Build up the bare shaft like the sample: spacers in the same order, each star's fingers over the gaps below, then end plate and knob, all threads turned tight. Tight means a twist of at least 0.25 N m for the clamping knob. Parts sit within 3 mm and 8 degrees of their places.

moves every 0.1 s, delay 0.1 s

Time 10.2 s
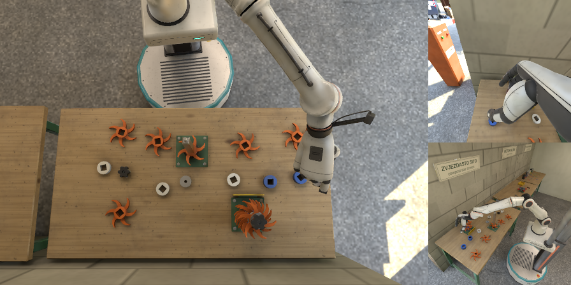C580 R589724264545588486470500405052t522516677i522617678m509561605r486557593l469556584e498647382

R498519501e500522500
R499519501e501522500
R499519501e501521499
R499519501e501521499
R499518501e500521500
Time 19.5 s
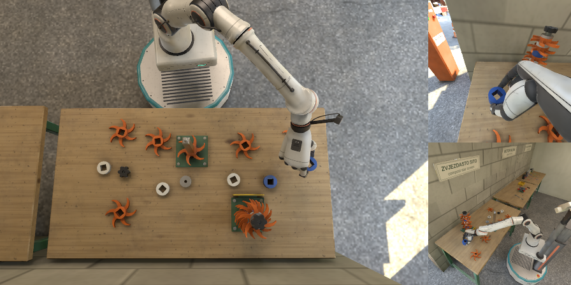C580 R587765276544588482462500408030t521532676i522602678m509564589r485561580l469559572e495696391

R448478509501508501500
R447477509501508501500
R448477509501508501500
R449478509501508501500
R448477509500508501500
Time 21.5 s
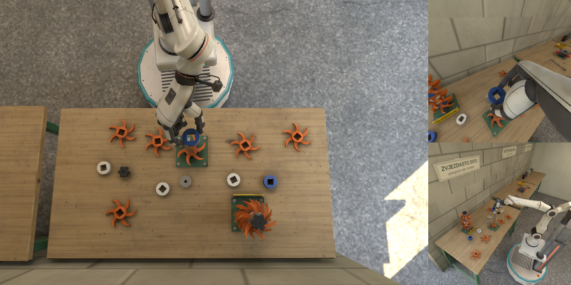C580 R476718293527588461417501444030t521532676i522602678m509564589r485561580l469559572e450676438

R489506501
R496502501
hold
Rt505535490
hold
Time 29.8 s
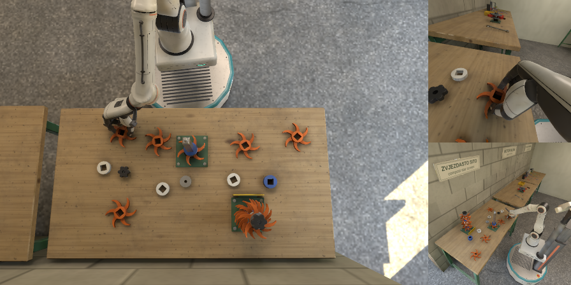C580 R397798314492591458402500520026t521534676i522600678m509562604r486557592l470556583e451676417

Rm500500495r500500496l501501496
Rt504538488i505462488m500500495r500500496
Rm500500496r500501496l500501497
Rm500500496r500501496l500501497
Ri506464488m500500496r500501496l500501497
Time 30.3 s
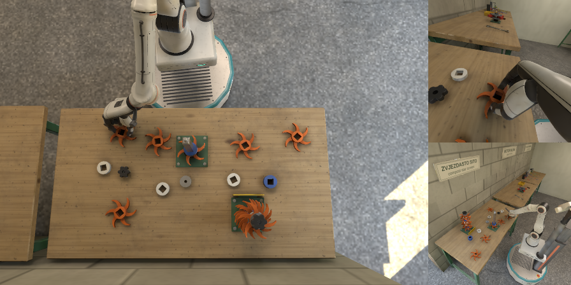C580 R397798314491591458402500520024t521535676i520599678m509561596r486558586l470557578e451676417

Rt504536489i506466489m500500496r499501496l500501497
R500500501t504534490i506467490m500501496r499501497l500501497
Rt503533490i505468490r499501497
Rm500502498r500502498l500501498
hold
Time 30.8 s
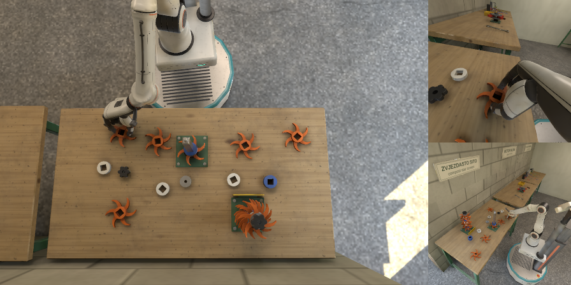C580 R397798314491591458402500520025t521535676i521599678m509563590r486559580l469559573e451676418

hold
R500489501
R501476501
R501462500
R503454499
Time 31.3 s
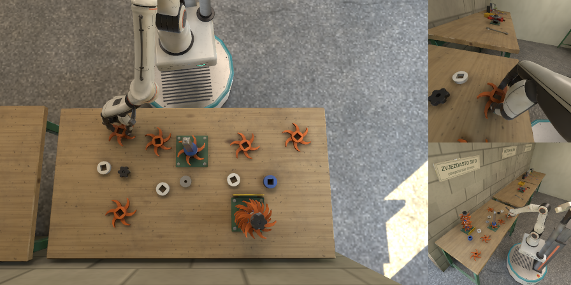C580 R398791314491590458402500520025t521535676i521599678m509564589r486560580l469560572e451676421

R508450498501499500500
R514451497501497500500t502532491i505469491r499501499
R520453495500495499500
R527454494500494499500
R531456493500494500500
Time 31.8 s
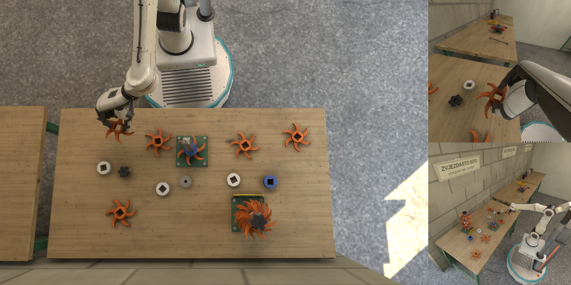C580 R405765312493591458401500515025t521535676i521599678m509564589r485561579l469560572e453675435

R534458492500493500500
R535459491500492499500
R535460491500493499500
R537459490500493499500
R537460490500493499500
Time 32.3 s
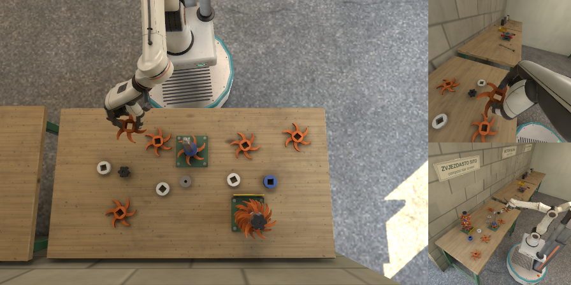C580 R424743308498591458400500504025t521535676i521599678m509564589r485561579l469560572e452676442

R537462490500493499500
R538462490500493499500
R540464489500493499500
R542467488500494500500
R546473486500495500500
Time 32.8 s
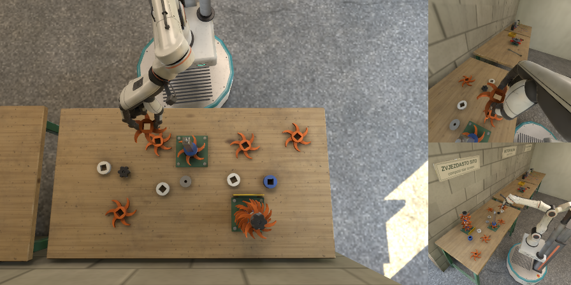C580 R447721302503591458400499491025t521535676i521599678m509564589r485561579l469560572e451675436

R548481485499497499500
R550490484
R548499485500500499500
R536508488500501499500
R522513492
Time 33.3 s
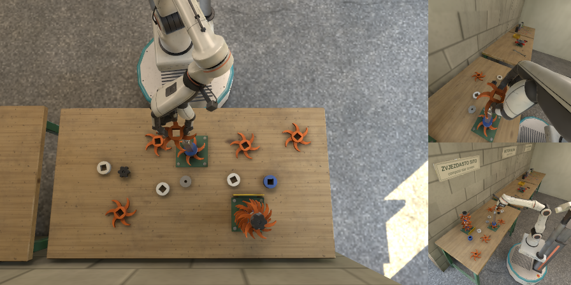C580 R472717295503591458400499490025t521535676i521599678m509564589r485561579l469560572e457676422

R509510497
hold
hold
R499499500
R499501500
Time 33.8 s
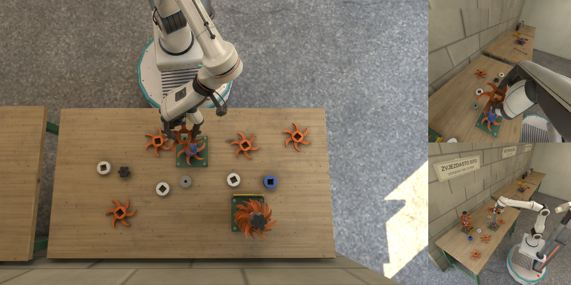C580 R475720294504591458400500490025t521535676i521599678m509564589r485561579l469560572e458676421

R499509500499501500500
R499517500
R499522500499501500500
R499522500
R499519500
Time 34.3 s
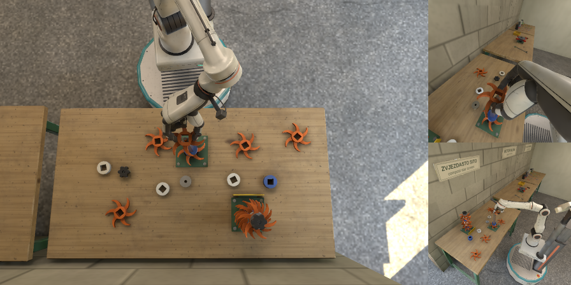C580 R475729293504590457400500492025t521535676i521599678m509564589r485561579l469560572e458676421

R499517501
R499518501
R499524501
R499534501
R499541501
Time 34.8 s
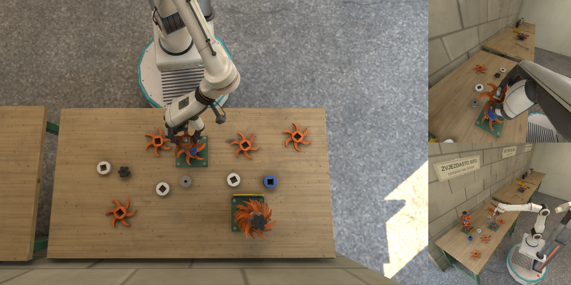C580 R474742293504590457400500492025t521535676i521599678m509564589r485561579l469560572e458676420

R499546501500501500500
R499545501
R500546500
R500544500
R499537501
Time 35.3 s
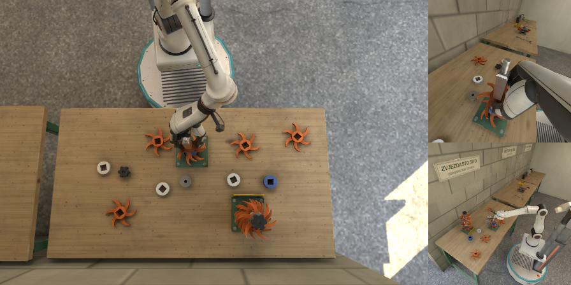C580 R475765293503590457400500492025t520535676i521599678m509564589r485561579l469560572e460677416

R499529501
R499520501
R499511501t504532491
R499504501
R499500501
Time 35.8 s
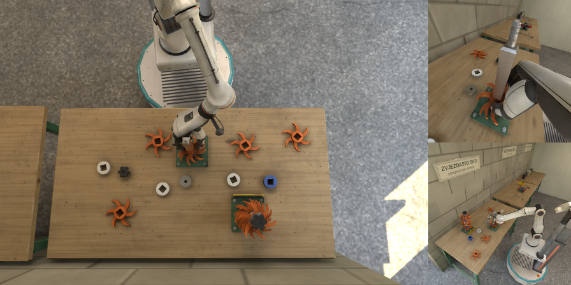C580 R475778293503590457400500492025t521535676i521599678m509564589r485561579l469560572e462678412

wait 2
Rt501517496i502484496
R499499500t499500500i500499500
Rt500499500i500501500
Rt500499500i500501500
Rt500499500i500502500
Rt500498500i500502500
Rt500490500i500509500m500499506r500498505l501498504
Rt501483500i501514500m500499508l500498504
Ri501513500m500500508r500498510l501497508
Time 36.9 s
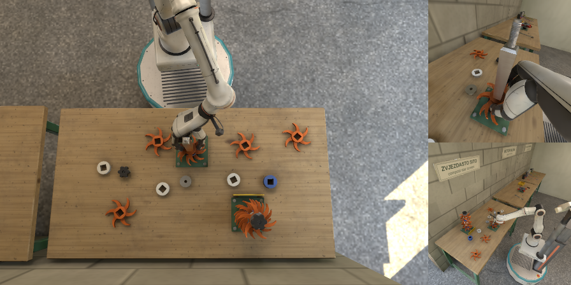C580 R474778293504590457400500492034t521529677i521605678m509563591r485560580l469559573e462678412

R500498501i500507500m500500508r500499507l501499505
R500494502t500498500m500499507r500500505l500500504
R499485505m500499506r500500503l501500502
R496480515500498500500r500500503l501500502
R490483532499495500500l501500502
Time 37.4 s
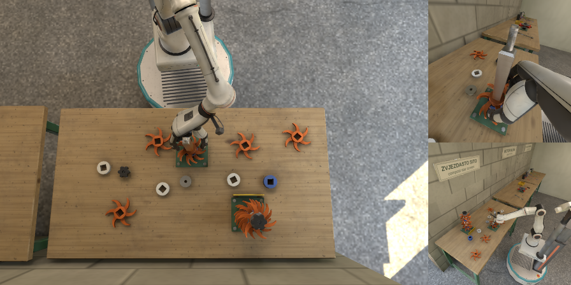C580 R474775294503590457400500492053t521515677i521617678m509562604r486558591l469557581e462677414

R478490538499492500500r500499502l500500502
R461495527500489499500l500499502
R449500511500487500500
R445503500500487500500l501499501
R449505490500487500500
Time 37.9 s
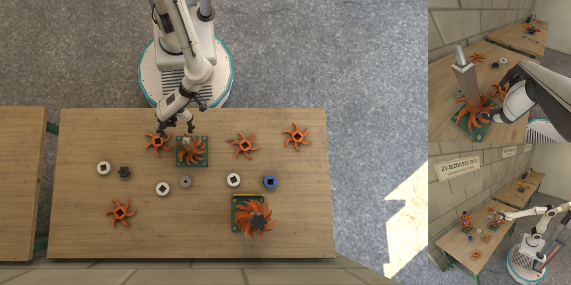C580 R457770307513590458404501472053t521515677i521617678m509562605r486557594l469555584e450676441

R454506476500487501500
R463508463499488501500
R473510454499489501500
R483510449499491501500
R491510446498493501500
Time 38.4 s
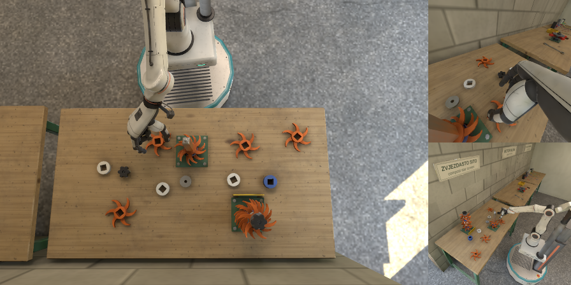C580 R438775290523590463413502450053t521515677i521617678m509562605r486557594l470555585e453675426

R499510446498495501500
R506509448498497501500
R512510449498498500500
R516513450
R515517459
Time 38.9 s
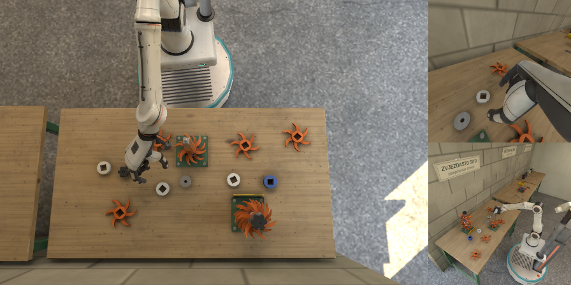C580 R439780265526590464418501443053t521515677i521617678m509562605r486557594l470555585e452679404

R510519475
R504517489498500500500
R502509496
hold
hold
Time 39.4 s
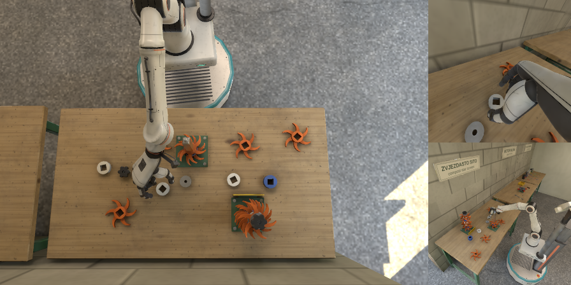C580 R444789252526589463418501443053t521515677i521617678m509562605r486557594l470555585e452685391

hold
R499506501t500505500i500495500
R499513501
R500518501t500505500i500495500
R500518501i500497500
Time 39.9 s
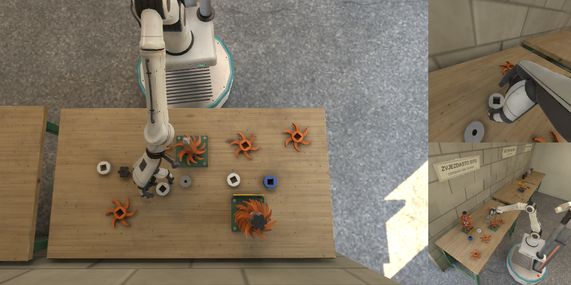C580 R444792252526589463418500443048t521519677i521614678m509562605r486557594l470555585e452685389

R500514501t501511499i501488499m500500497r500501497l500501497
R500510501t500501500i500498500m499500500r500501500l500501500
R500504501t500499500i500503500r500500501l500500501
Rm500500502
hold
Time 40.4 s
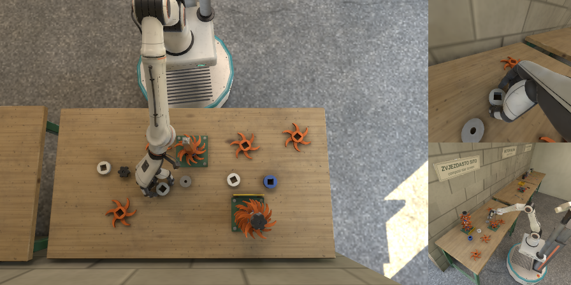C580 R444799253526589463418500443041t522523676i522610678m508562605r486557594l469556585e452687386

Rt499498500
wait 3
R499498501
hold
hold
Rt500501500
hold
Rt500507500i500495500
R500500501t500512500i500489500
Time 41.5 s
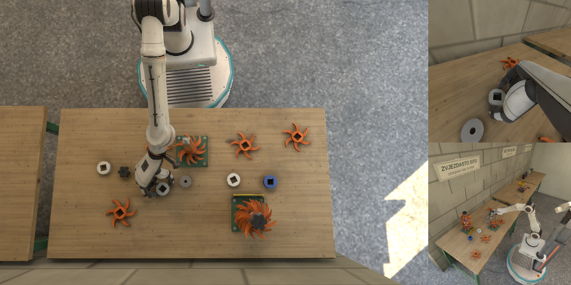C580 R444799253526589463418500443043t521522676i521611678m509562605r486557594l469555585e452687387

Rt500512500i500488500
Rt500503500i500497500
Rt501516497i502485497m500500497r500500497l501500497
Rt503530492i504470492m500499495r500500496l501501496
Rt503538488i505463488r500500496
